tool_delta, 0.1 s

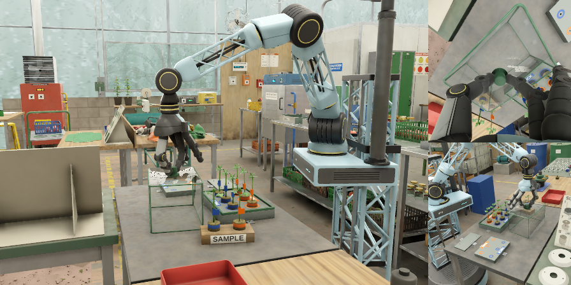R -136 274 1173, 2 100 4, 55 -5 84, 19, tips 0 -22 176, 30 112 167, 0 21 178, -30 114 166. Base. Camera 451, 0 16 99, 100 1 0

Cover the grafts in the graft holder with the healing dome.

R500500496500500500485t500511496i500494503m500483494r500493505 B500500500
